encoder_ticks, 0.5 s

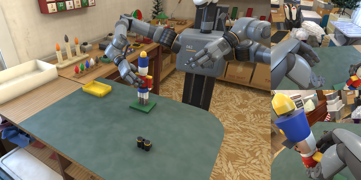R joints 118 111 -117 121 157 -41 4, 484 -214 159, -22 78 -58, 96 26 -1, 42, tips 17 18 124, 26 77 125, 6 76 125, -13 40 63. L joints 72 73 -37 108 -81 60 -115, 507 20 303, -7 -70 -71, -99 10 -1, 36, tips 17 -21 124, 26 -73 125, 6 -73 125, -13 -40 67. Torso joints 486. Camera 1259 127 604, -77 -38 -51, -43 90 -1
3396,3315,715,3424,3832,1585,2090,42,17,18,124,26,77,125,6,76,125,-13,40,63,2867,2878,1627,3275,1122,2729,736,36,17,-21,124,26,-73,125,6,-73,125,-13,-40,67,486

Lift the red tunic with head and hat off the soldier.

3400,3320,723,3428,3824,1580,2106,27,18,30,122,25,69,124,6,69,123,-13,41,58,2866,2880,1628,3276,1122,2728,737,36,17,-21,124,26,-73,125,6,-73,125,-13,-40,67,486
